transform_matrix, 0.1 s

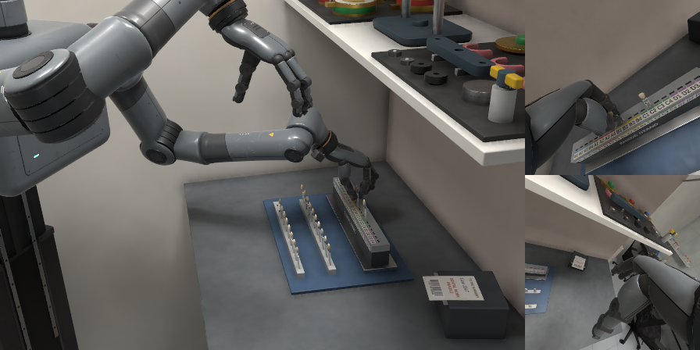R 496 95 469, 0 0 -100, 100 0 0, 96, tips 17 -13 122, 29 106 123, 6 107 125, -18 107 121. L 535 488 108, 8 5 -100, -81 -58 -10, 8, tips 23 -41 123, 24 -55 124, 6 -76 125, -15 -76 121. Base. Camera 890 -783 804, -38 81 -44, 91 41 -4
right matrix: 0.000 1.000 -0.001 0.496 1.000 0.000 0.000 0.095 0.000 -0.001 -1.000 0.469; gripper: 0.096; thumb: 0.017 -0.013 0.122; index: 0.029 0.106 0.123; middle: 0.006 0.107 0.125; ring: -0.018 0.107 0.121
left matrix: 0.580 -0.811 0.081 0.535 -0.815 -0.578 0.050 0.488 0.006 -0.095 -0.995 0.108; gripper: 0.008; thumb: 0.023 -0.041 0.123; index: 0.024 -0.055 0.124; middle: 0.006 -0.076 0.125; ring: -0.015 -0.076 0.121
base: 0.000 0.000 0.000

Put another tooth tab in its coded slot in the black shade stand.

left matrix: 0.580 -0.811 0.081 0.535 -0.815 -0.578 0.050 0.488 0.006 -0.095 -0.995 0.103; gripper: 0.000; thumb: 0.025 -0.056 0.117; index: 0.023 -0.041 0.118; middle: 0.006 -0.076 0.124
